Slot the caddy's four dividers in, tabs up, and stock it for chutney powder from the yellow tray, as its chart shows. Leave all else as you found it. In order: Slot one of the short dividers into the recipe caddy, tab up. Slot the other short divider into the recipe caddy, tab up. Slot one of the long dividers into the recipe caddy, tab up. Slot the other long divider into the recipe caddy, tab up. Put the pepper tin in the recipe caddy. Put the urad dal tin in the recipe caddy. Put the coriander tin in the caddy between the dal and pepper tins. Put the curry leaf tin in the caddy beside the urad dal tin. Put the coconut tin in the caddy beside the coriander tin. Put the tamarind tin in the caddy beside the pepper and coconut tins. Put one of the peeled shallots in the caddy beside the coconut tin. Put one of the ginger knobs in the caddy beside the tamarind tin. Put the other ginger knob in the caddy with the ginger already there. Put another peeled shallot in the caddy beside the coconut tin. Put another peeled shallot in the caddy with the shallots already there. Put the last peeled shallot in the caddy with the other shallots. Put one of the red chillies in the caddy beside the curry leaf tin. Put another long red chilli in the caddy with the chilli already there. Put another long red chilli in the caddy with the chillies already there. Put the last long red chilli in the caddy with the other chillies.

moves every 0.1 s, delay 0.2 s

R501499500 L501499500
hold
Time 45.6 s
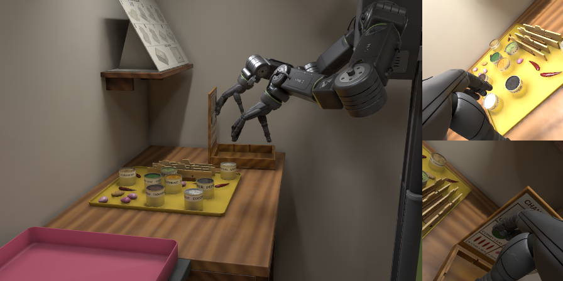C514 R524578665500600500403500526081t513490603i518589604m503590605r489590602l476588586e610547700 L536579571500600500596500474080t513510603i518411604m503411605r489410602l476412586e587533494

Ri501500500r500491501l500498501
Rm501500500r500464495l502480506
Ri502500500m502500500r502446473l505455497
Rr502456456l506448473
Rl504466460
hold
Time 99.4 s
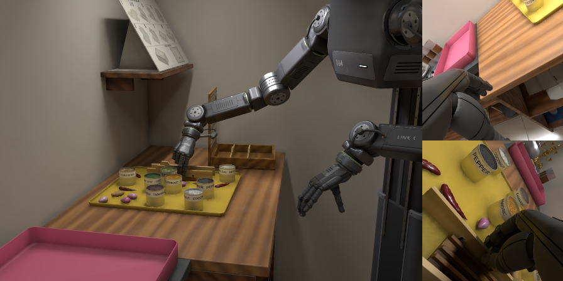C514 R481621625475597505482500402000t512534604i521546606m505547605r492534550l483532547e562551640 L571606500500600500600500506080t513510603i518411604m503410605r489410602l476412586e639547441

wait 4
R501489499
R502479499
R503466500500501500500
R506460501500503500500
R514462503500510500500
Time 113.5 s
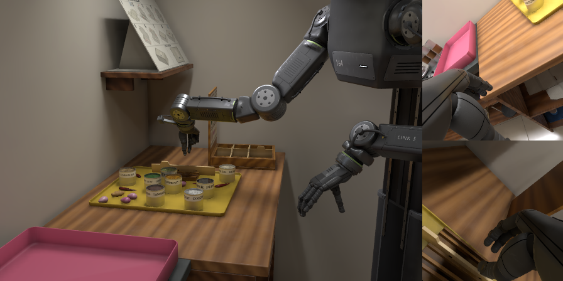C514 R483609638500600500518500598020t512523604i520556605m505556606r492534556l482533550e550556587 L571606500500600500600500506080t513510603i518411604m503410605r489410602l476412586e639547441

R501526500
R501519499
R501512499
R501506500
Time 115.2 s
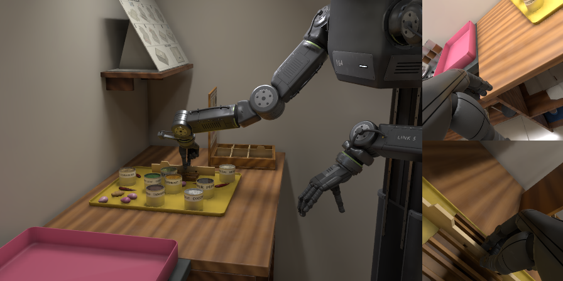C514 R483621637500600500517500599002t512530605i521545606m505545606r492534556l482533550e550556592 L571606500500600500600500506080t513510603i518411604m503410605r489410602l476412586e639547441

Rt502520491i498492496m499491495r500500497
Rt502519492i498490496m499490495l501500498
Rt502518493r500500498
Rt502517493r500500498l500500498
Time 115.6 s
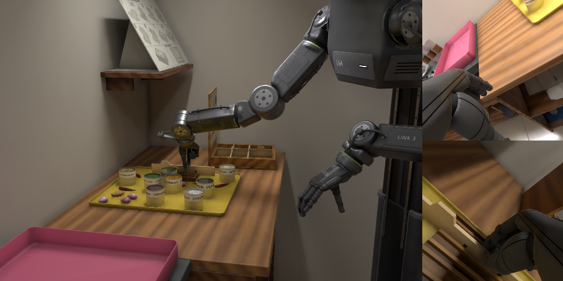C514 R483621637500600500517500599000t513533604i520546605m505546606r492534553l483533548e550556592 L571606500500600500600500506080t513510603i518411604m503410605r489410602l476412586e639547441

Rr500500498l500500498
hold
Rr500500498l500500498
Rl501499502
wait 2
Rl501499502
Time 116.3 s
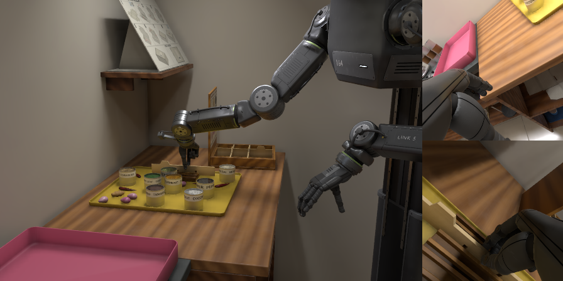C514 R483621637500600500517500599000t513533604i520545605m506545606r492534550l483532546e550556592 L571606500500600500600500506080t513510603i518411604m503410605r489410602l476412586e639547441

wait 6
R501490500
R501480501
R503468501e507505493
R505461502500497500500e510506488
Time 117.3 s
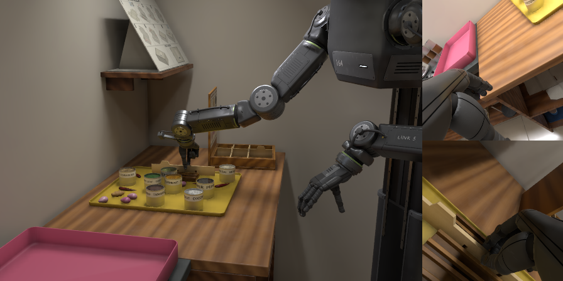C514 R483620637500600500517500599000t513533604i520545605m506545606r492534550l483531548e550556592 L571606500500600500600500506080t513510603i518411604m503410605r489410602l476412586e639547441

R515463505500491500500e521513487
R526469509500484500500e534521490
R535479512500478500500e547528499
R539486513500475500500e555531510
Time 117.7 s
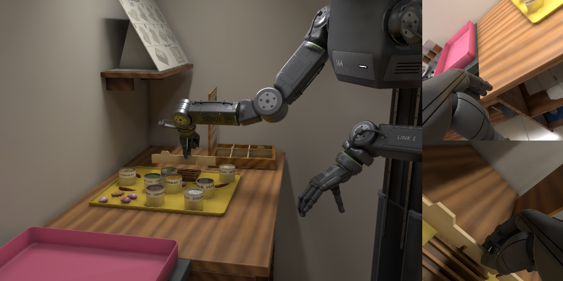C514 R484610638500600500514500599000t513533604i520545605m506545606r492534550l483531548e553558588 L571606500500600500600500506080t513510603i518411604m503410605r489410602l476412586e639547441

R540492514500474500500e559530520
R540494514500473500500e561526528
R540495514500473500500e561521532
R540496513500473500500e560516530
